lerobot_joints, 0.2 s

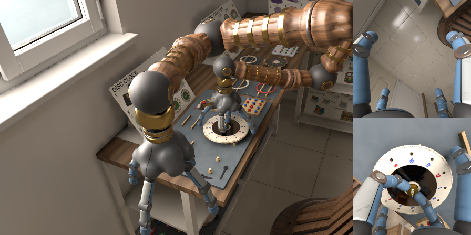R joints 22 14 -56 105 13 -113 121, 535 -19 41, 0 0 -100, 13 -99 0, 19, tips 0 -19 162, 115 0 177, 0 20 162, -116 0 177. L joints -18 74 88 124 -77 -101 -14, 446 550 290, 0 0 -100, 0 -100 0, 195, tips 0 110 179, 110 0 179, 0 -110 179, -110 0 179. Torso joints 435. Camera 141 939 867, 45 -67 -59, -87 -48 -11
{"right_j1.pos": 22.1, "right_j2.pos": 14.1, "right_j3.pos": -56.3, "right_j4.pos": 105.1, "right_j5.pos": 12.7, "right_j6.pos": -112.6, "right_j7.pos": 121.0, "right_grip.pos": 10, "right_thumb_x.pos": 0.0, "right_thumb_y.pos": -19.2, "right_thumb_z.pos": 162.2, "right_index_x.pos": 115.2, "right_index_y.pos": 0.0, "right_index_z.pos": 176.7, "right_middle_x.pos": 0.4, "right_middle_y.pos": 19.7, "right_middle_z.pos": 162.3, "right_ring_x.pos": -115.7, "right_ring_y.pos": -0.2, "right_ring_z.pos": 177.3, "left_j1.pos": -18.4, "left_j2.pos": 73.7, "left_j3.pos": 88.1, "left_j4.pos": 123.9, "left_j5.pos": -77.2, "left_j6.pos": -100.5, "left_j7.pos": -14.0, "left_grip.pos": 100, "left_thumb_x.pos": 0.0, "left_thumb_y.pos": 109.7, "left_thumb_z.pos": 178.8, "left_index_x.pos": 109.8, "left_index_y.pos": 0.0, "left_index_z.pos": 178.8, "left_middle_x.pos": 0.0, "left_middle_y.pos": -109.8, "left_middle_z.pos": 178.8, "left_ring_x.pos": -109.8, "left_ring_y.pos": 0.0, "left_ring_z.pos": 178.8, "t1.pos": 435.3}

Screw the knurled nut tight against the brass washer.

{"right_j1.pos": 21.4, "right_j2.pos": 14.0, "right_j3.pos": -55.5, "right_j4.pos": 105.3, "right_j5.pos": 12.1, "right_j6.pos": -112.5, "right_j7.pos": 132.3, "right_grip.pos": 2, "right_thumb_x.pos": 0.0, "right_thumb_y.pos": -6.5, "right_thumb_z.pos": 152.2, "right_index_x.pos": 115.3, "right_index_y.pos": 0.0, "right_index_z.pos": 176.6, "right_middle_x.pos": -1.1, "right_middle_y.pos": -0.3, "right_middle_z.pos": 147.3, "right_ring_x.pos": -115.9, "right_ring_y.pos": -0.2, "right_ring_z.pos": 177.1, "left_j1.pos": -18.4, "left_j2.pos": 73.7, "left_j3.pos": 88.0, "left_j4.pos": 123.9, "left_j5.pos": -77.3, "left_j6.pos": -100.6, "left_j7.pos": -14.0, "left_grip.pos": 100, "left_thumb_x.pos": 0.0, "left_thumb_y.pos": 109.7, "left_thumb_z.pos": 178.8, "left_index_x.pos": 109.8, "left_index_y.pos": 0.0, "left_index_z.pos": 178.8, "left_middle_x.pos": 0.0, "left_middle_y.pos": -109.8, "left_middle_z.pos": 178.8, "left_ring_x.pos": -109.8, "left_ring_y.pos": 0.0, "left_ring_z.pos": 178.8, "t1.pos": 434.2}
